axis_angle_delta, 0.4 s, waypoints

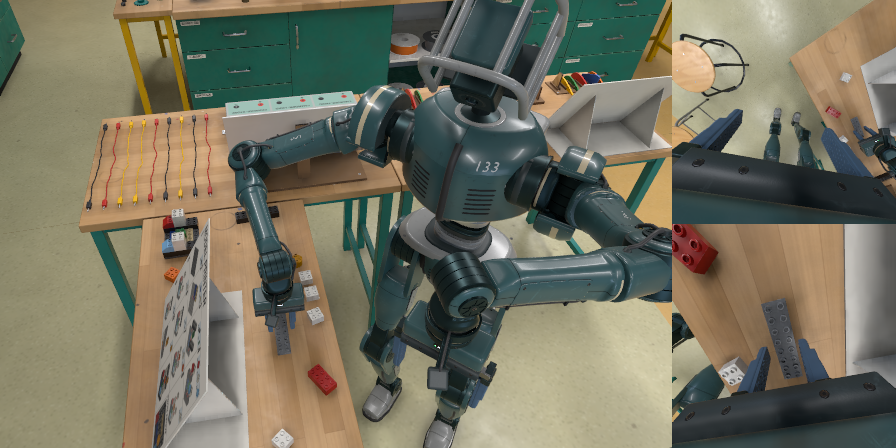R 405 -248 32, 0 -1 -100, 69 -73 0, 41. L 530 160 371, 0 0 -100, 0 -100 0, 110. Base. Camera 935 243 1044, -61 -39 -69, -55 84 1

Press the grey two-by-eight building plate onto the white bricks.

right position: 0.0 0.0 -1.1; rotation: 0.04 0.71 0.71 0.7
left position: 0.0 0.0 0.0
base: 0.0 0.0 0.0
